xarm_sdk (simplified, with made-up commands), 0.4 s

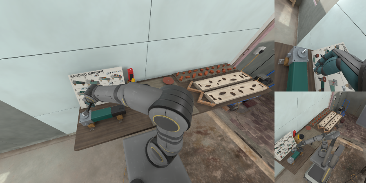R 377 323 189, 7 -5 -100, 70 71 1, 1, tips 13 32 105, 18 45 105, 3 45 106. Base. Camera 14 139 675, 63 -17 -76, -27 -96 0
arm.set_servo_cartesian([377.0, 322.7, 189.5, 179.2, 4.5, 135.6])
arm.set_gripper_position(10)
arm.move_thumb(12.6, 31.7, 105.0)
arm.move_index(17.6, 45.2, 104.7)
arm.move_middle(3.2, 45.2, 105.7)
base.move(0.0, 0.0, 0.0)

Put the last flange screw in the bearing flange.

arm.set_servo_cartesian([339.6, 424.0, 167.2, 178.2, 4.6, 135.0])
arm.set_gripper_position(0)
arm.move_thumb(12.8, 36.5, 103.7)
arm.move_index(17.6, 43.2, 104.6)
arm.move_middle(3.4, 42.6, 104.6)
base.move(-0.1, 0.1, 0.0)
